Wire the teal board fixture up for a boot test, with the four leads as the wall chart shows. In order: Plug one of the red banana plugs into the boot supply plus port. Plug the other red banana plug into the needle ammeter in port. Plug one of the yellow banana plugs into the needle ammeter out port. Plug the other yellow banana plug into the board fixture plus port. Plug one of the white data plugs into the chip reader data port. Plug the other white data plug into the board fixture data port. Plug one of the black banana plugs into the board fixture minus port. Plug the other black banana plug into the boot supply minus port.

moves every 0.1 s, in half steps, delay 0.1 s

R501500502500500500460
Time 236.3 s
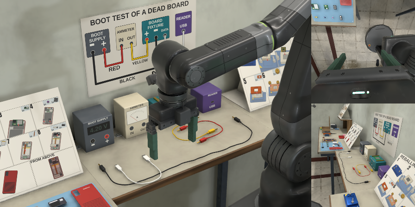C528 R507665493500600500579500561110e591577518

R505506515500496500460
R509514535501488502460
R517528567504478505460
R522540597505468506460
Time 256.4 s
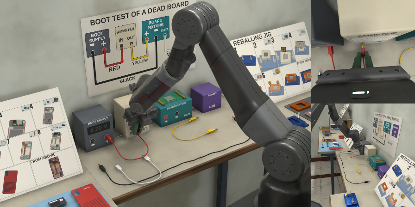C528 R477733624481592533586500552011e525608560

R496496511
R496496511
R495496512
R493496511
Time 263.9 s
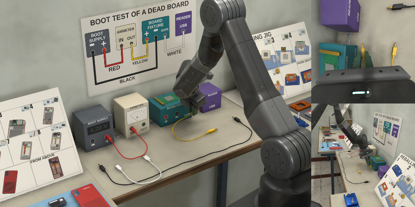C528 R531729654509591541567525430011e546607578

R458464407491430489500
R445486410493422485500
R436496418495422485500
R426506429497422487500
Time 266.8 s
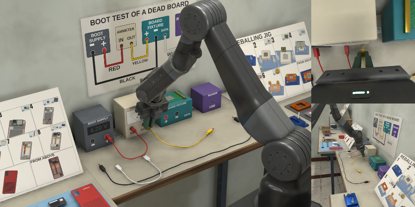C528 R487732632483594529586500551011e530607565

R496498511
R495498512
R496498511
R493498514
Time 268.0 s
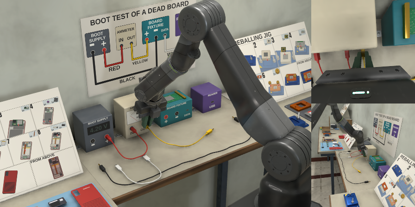C528 R486732635482594530586500551011e530608566

R503498500500500500500
hold
hold
R503498500500500500517
hold
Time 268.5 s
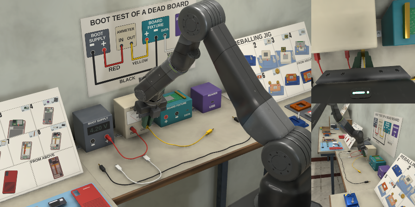C528 R486732635482594530586500552011e530608566

hold
hold
R502498499
hold
hold
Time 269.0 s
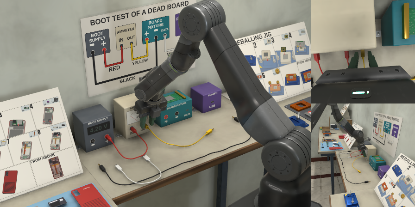C528 R486732635482594529586500551028e530608566

R508480494500502500500
R518462487500506500500
R546448487501522502500
R576446493500542500500
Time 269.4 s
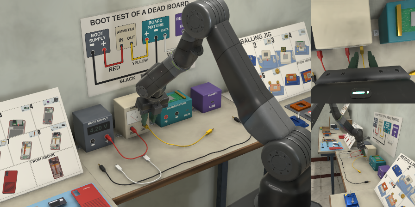C528 R489727633483594530588500548028e532605564

R598458501500558500500
R610478506500566500500
R614494508499570498500
R613504509499570498500
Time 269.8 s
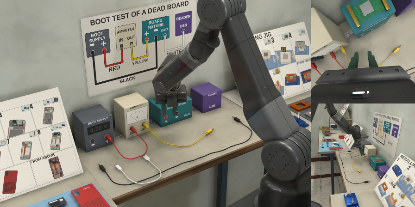C528 R511720633498594534600501506028e542597560

R611514508500570500500
R607520506500568500500
R596524505500562500500
R579524504502550499500
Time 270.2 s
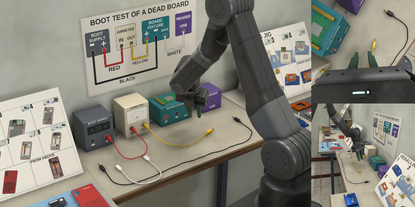C528 R534723635515594530590501455028e548596564

R554518501500534497500
R533512498499522498500
R516504500
hold
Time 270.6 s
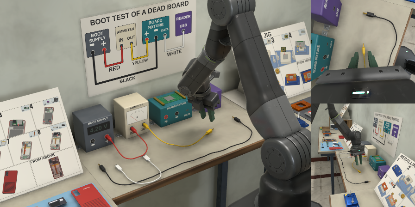C528 R544727636522594526577500436028e550598569

hold
hold
hold
R502516499501502502500
R502536499
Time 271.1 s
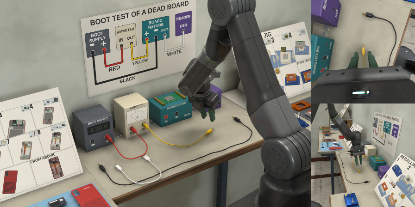C528 R544727636522594526577500436028e550598569

R502554499500502500500
R502562499
R502552499
R502534499
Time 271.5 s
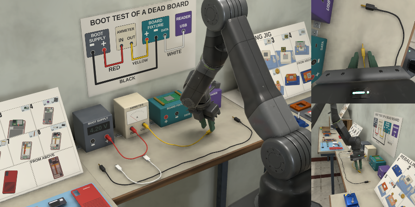C528 R545739636522594525575500434028e546604576

R500514497
hold
R502498499
hold
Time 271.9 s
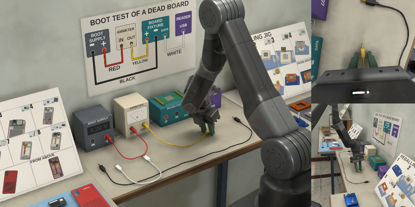C528 R545742636522594526576500434028e545607578

R502500499500500500472
hold
hold
hold
hold
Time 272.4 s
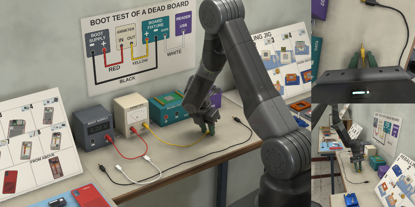C528 R545743636522594526576500434019e545607578

hold
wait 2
R499472498
R497446500500496500500
R485428497500480500500
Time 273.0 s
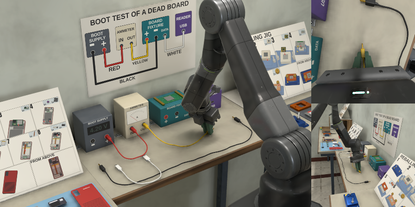C528 R545741636522594526576500435011e545606577

R466428494500458500500
R449452496500438500500
R441484495500428500500
R436502496500424500500
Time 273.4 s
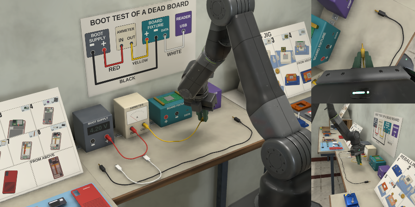C528 R538727635514594531591500459011e549598567

R435508495500422500500
R438510495500422500500
R438510498501424502500
R439514512501436502500
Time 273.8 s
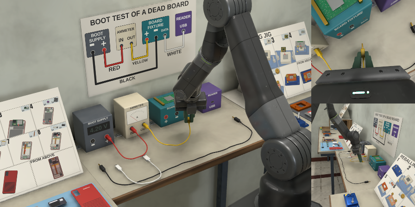C528 R524729635495594533599500516011e546598566

R442520528500452500500
R456520532500472500500
R475514529500488500500
R490504516
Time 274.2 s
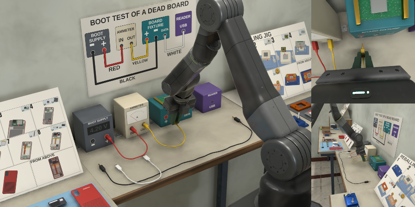C528 R512733640483594529586500550011e542603571

hold
R502498499
hold
hold
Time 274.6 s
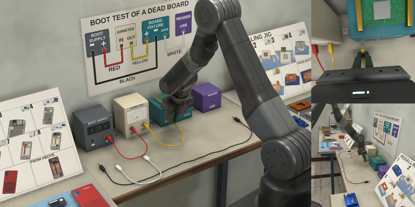C528 R510734642482594529586500552011e541605573

R500498503
R500498506
R498498507
R495498507
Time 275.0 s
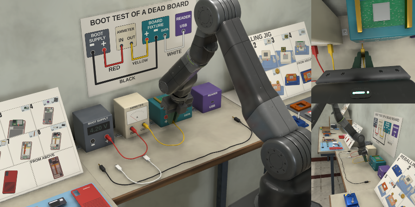C528 R510734643482594529586500551011e541605573

R495498507
R495498507
R497498508
R495498510
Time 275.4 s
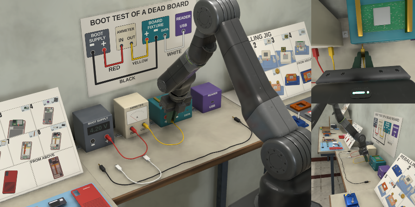C528 R509734645483594529586500552011e541606574

R495498510
R493498511
R493498511
R495498512
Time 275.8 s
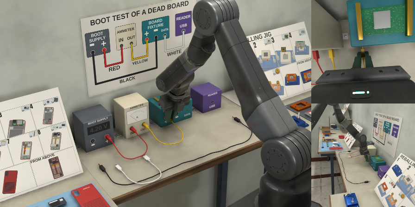C528 R508734646483594529586500551011e540607575

R493498514
R490500516504500502500
R491500518510502505500
R495500512511500507500
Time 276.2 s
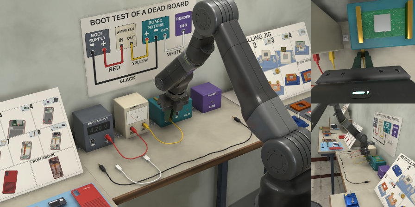C528 R507734648483594529586500551011e540608575

R497500508507500505500
R500498503500500500500
R500498500499500498500
hold
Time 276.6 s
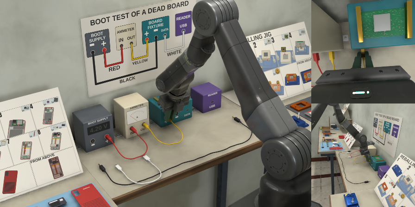C528 R507734648482594530586500552011e540608575

R501498502
R501498502500500500500
hold
hold
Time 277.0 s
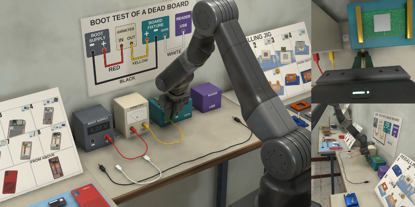C528 R507734648482594529586500552011e540608575

R502498499
R502498499500500500500
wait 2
R502498499500500500517
hold
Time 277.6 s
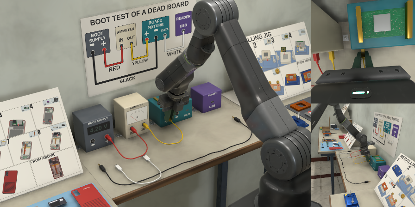C528 R507734648482594529586500552011e540608575

hold
hold
hold
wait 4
R500498497503502500500
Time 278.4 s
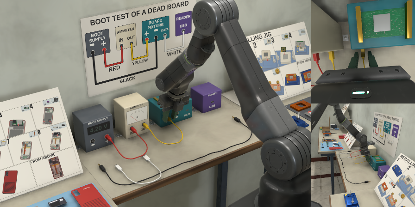C528 R507734648482594529586500552028e540607575

hold
hold
hold
R505476490
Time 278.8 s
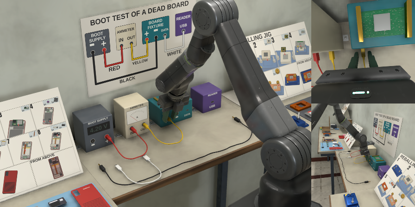C528 R507734647482594530586500551028e540607575

R505452478
R493438446
R477440414
R462458391497502500500
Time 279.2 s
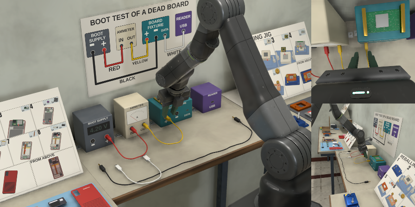C528 R506724639482594530586500551028e543601568

R454482384497504500500
R448502384500504500500
R448514384
R454524390498502501500
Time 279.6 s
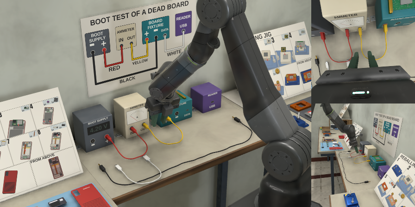C528 R496721615483594531587499549028e541594552

R460530403
R472528430498502501500
R482518455
R495508478
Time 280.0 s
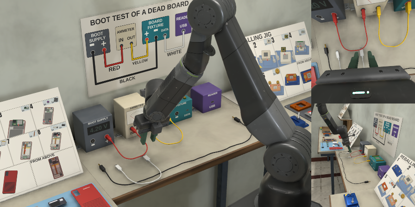C528 R488726596484594531588500548028e534595544

R499502493
hold
hold
hold
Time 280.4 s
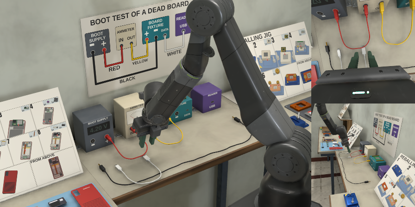C528 R487727595483594530588500548028e533595543

hold
R501498502
R503498503
hold
hold
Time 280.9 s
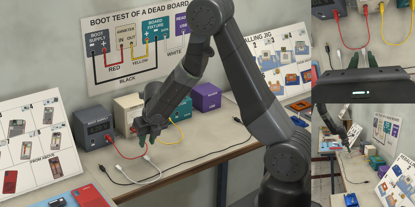C528 R487727595483594530588500548028e533595543

hold
R503516497497498497500
R503534497495494497500
R502554499495492497500
R503564500495492497500
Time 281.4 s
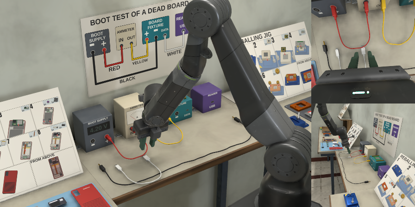C528 R487731595484595528587500549028e530597545

R503554500
R503534500
R503514497
hold
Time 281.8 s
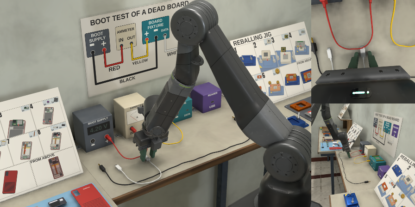C528 R487742595485596525585500552028e523604550

hold
hold
R503498500500500500472
hold
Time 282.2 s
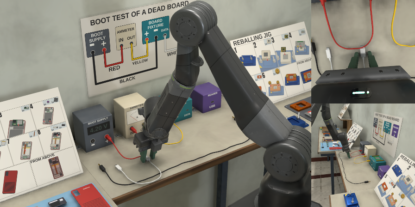C528 R487743595485596525585500552028e523604550

hold
R502498499
hold
hold
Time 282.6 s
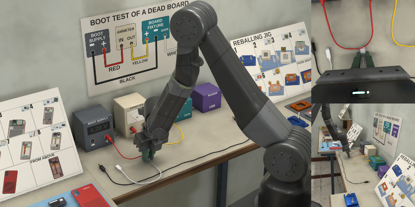C528 R487743595485596525585500552015e523604550

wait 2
R508486501
R521474503
R553468516
R583468529
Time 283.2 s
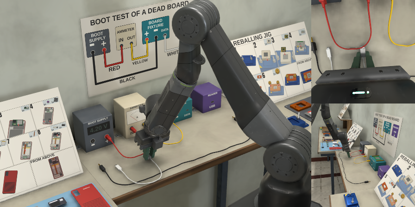C528 R489740595485596525585500552015e525602550

R602470539
R607474548
R605476558
R601478566
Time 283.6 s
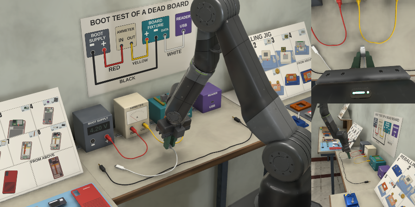C528 R509734603484596525585501553015e539596553

R599478570
R599480570500502497500
R596482573
R595484577
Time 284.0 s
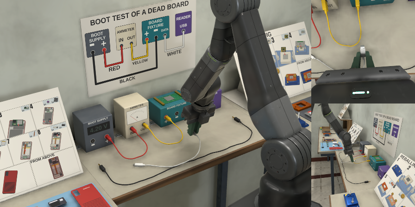C528 R531730618484596525585501552015e552593560

R590488584
R582492590
R569498599
R557504604500502500500
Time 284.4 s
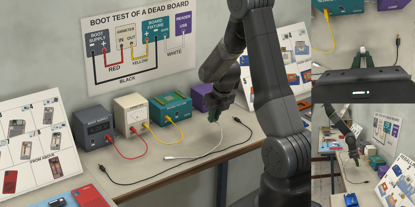C528 R550727636485596525585500552015e563594569

R545510609
R533514606
R511518590
R493518572
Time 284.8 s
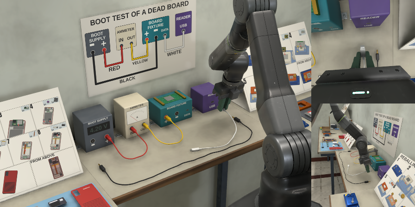C528 R560729659485596524586501551015e568603584

R482514550
R482510531
R490504513
R496500501
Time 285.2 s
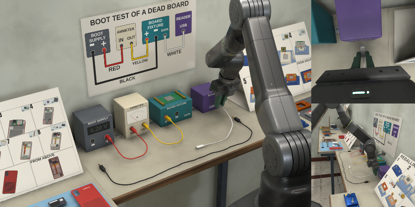C528 R558733672485596524586500551015e567611592

hold
hold
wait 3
R499496496
hold
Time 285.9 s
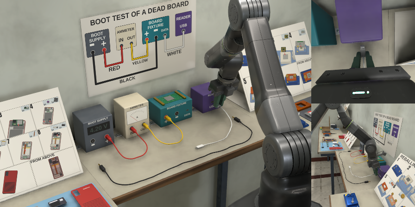C528 R557733672485596525586500551015e566611592

hold
hold
R500500500
R498498504
R498498507
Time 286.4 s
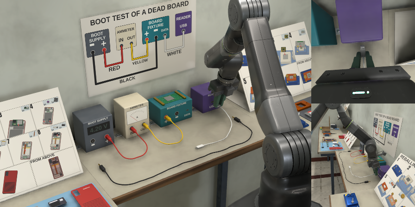C528 R557733672485596525586500551015e566611592

R497498505
R495498507
R495498507
R495498507
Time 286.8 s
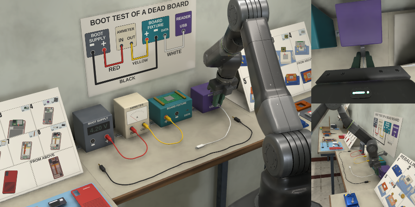C528 R556733674485596524586500551015e566612593

R494498508
R492498509
R492498512
R492498512504500502500
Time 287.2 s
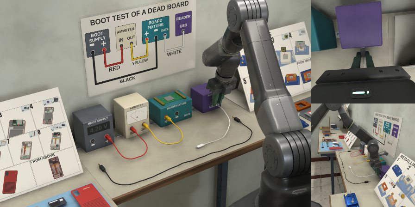C528 R556733675485596524586501551015e566613594

R489498515
R492498512
R497498503504500502500
R500498500
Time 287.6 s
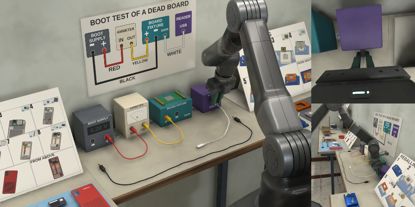C528 R555733676485596524586500551015e565614594

R500498497
hold
hold
R500498497501500502515
hold
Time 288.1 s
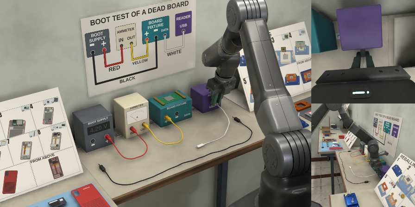C528 R555733676485596525586500551015e565613594

hold
hold
hold
hold
R502476490500498500500
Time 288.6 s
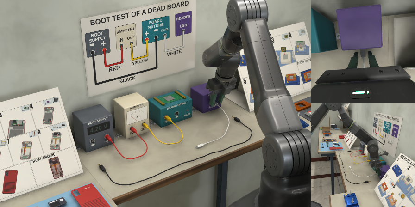C528 R555733676484595526586500551030e566613593

R503452476500492500500
R498440449502470499500
R489444423502446499500
R479458410501432502500
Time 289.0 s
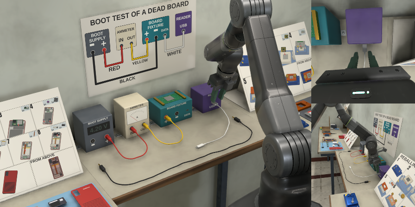C528 R556725671482595524580500560030e567606587

R475474409500424503500
R473486407500422503500
R473490407501422502500
R473492407500422500500
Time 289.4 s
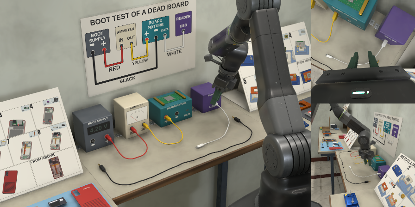C528 R551719651471595512538500593030e570598577

R475496406498422501500
R474500404497422503500
R475504406497424503500
R476506410498426501500
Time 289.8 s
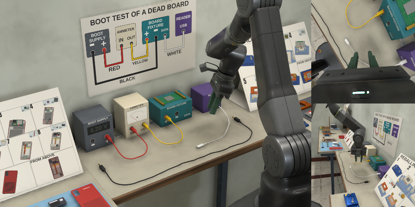C528 R545718631468594494480500598030e568594571

R480506417498432501500
R485504439498450501500
R492502462498470501500
R497502481500486500500
